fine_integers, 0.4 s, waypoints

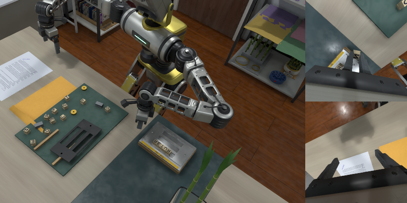R 350 -400 121, 0 0 -100, 3 100 0, 110. L 319 246 90, 9 1 -100, -80 -60 -7, 17. Base. Camera 846 677 1075, -52 -38 -77, -70 70 13
34973,-39958,12064,455,31403,37,11000,31927,24616,9005,-27679,13829,-1127,1716,0,0,0

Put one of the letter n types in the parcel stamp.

34976,-39960,12067,456,31403,17,11000,30328,38050,8981,-24511,18210,-1347,1315,11,10,3
